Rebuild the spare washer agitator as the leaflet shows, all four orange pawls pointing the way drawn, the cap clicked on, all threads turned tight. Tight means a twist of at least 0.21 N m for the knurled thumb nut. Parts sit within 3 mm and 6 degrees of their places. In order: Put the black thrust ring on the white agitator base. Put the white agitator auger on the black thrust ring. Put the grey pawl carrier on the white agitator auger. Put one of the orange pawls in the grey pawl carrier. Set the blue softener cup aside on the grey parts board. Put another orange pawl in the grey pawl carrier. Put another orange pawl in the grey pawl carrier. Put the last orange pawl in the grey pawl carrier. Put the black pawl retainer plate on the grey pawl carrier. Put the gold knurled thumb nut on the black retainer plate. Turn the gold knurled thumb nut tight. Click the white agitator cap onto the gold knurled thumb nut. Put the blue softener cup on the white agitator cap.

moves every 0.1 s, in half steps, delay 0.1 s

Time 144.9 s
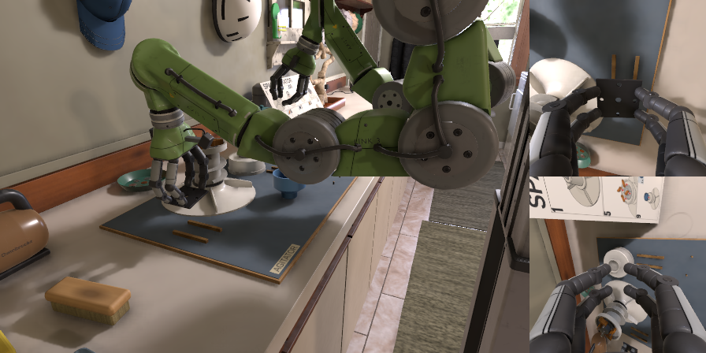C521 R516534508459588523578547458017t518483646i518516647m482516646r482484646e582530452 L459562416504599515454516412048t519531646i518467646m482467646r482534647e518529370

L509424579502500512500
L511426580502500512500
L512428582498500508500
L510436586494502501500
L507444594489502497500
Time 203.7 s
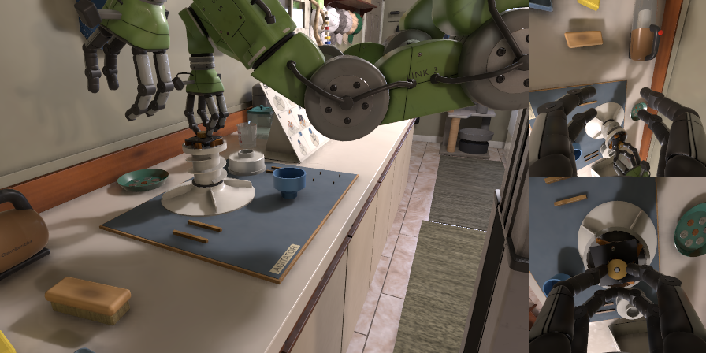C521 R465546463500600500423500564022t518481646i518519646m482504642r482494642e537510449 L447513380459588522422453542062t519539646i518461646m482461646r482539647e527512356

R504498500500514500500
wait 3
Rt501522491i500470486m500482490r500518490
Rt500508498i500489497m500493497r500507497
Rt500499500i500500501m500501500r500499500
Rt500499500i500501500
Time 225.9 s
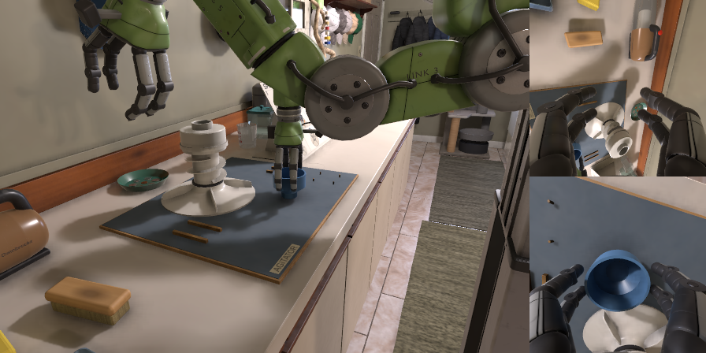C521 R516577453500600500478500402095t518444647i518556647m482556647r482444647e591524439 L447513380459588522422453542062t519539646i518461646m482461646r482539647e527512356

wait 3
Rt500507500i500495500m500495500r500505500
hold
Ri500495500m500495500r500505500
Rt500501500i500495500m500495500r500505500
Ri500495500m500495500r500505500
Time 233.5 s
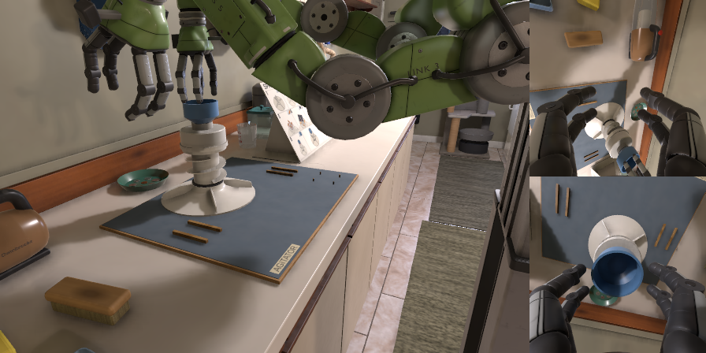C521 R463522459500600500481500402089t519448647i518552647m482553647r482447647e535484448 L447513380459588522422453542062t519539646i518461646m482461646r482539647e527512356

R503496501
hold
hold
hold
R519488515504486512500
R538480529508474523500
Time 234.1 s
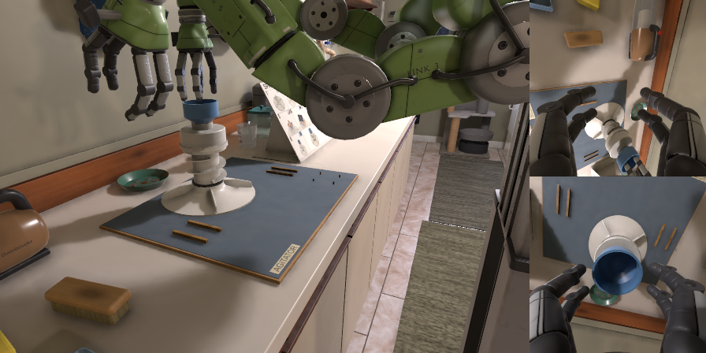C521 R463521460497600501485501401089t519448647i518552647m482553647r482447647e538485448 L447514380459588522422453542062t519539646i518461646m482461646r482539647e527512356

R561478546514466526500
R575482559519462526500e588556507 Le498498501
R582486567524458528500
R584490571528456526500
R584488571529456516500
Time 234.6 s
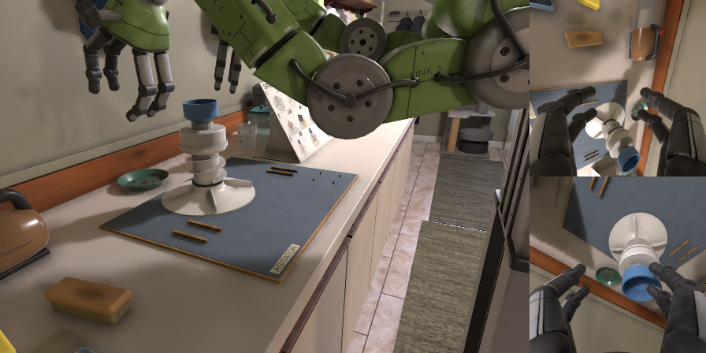C521 R481516476468594513519520404089t519448647i518552647m482553647r482447647e562501449 L448513380459588522422453542062t519539646i518461646m482461646r482539647e527512356

R583494569530456504500
R578496569530456497500
R579496571529456496500
R581496570528456494500
R580496568525458491500
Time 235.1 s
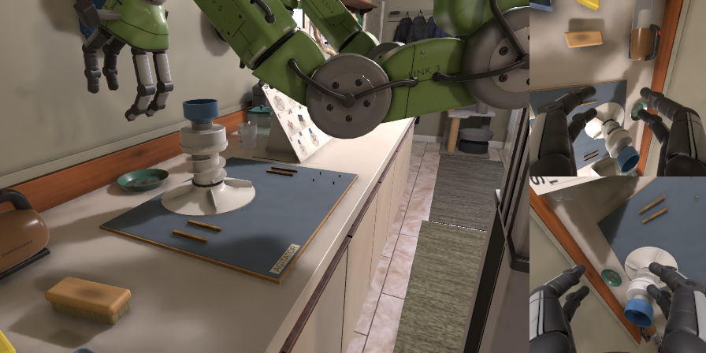C521 R502515495459589522554543428089t519448647i518552647m482553647r482447647e576510450 L447513380459588522422453542062t519539646i518461646m482461646r482539647e527512356

R571496560522462490500
R558498548518464491500
R541500535513468491500
R527500524511474492500
R516498512507486496500
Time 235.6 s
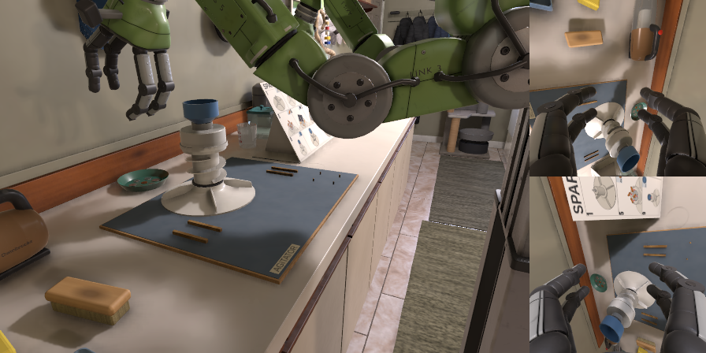C521 R515514507459588522577547456089t519448647i518552647m482553647r482447647e581511453 L447513380459588522422453542062t519539646i518461646m482461646r482539647e527512356

R509498504504496498500
hold
R502498499500500500500
hold
R503500501
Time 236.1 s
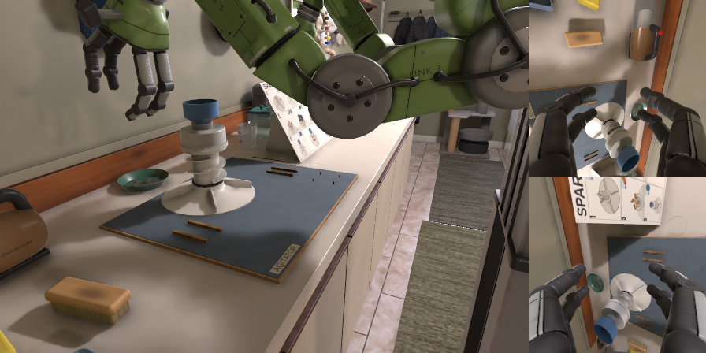C521 R516514508459588522578547458089t519448647i518552647m482553647r482447647e581511453 L447513380459588522422453542062t519539646i518461646m482461646r482539647e527512356

hold
hold
hold
hold
hold
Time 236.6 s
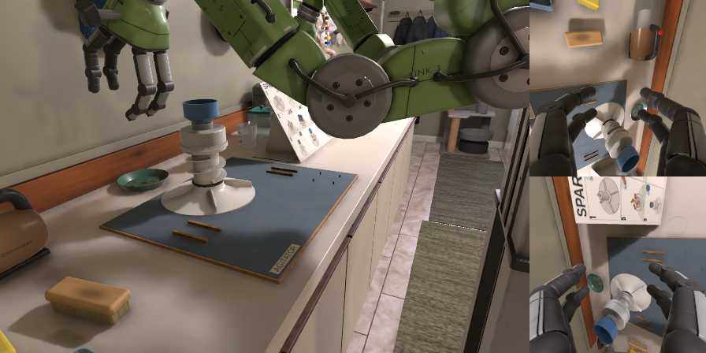C521 R516514508459588522578547458089t519448647i518552647m482553647r482447647e581511453 L447513380459588522422453542062t519539646i518461646m482461646r482539647e527512356

hold
hold
hold
hold
hold
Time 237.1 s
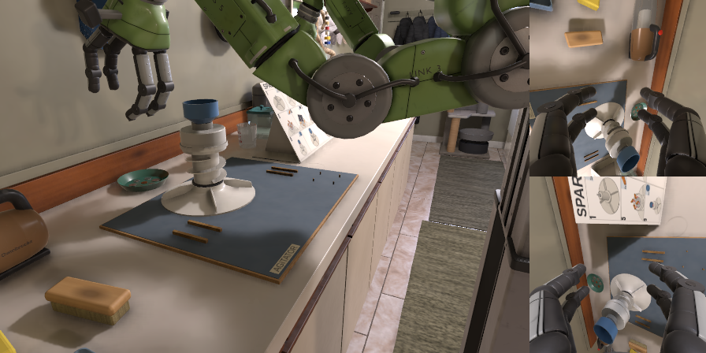C521 R516514508459588522578547458089t519448647i518552647m482553647r482447647e581511453 L447513380459588522422453542062t519539646i518461646m482461646r482539647e527512356

done
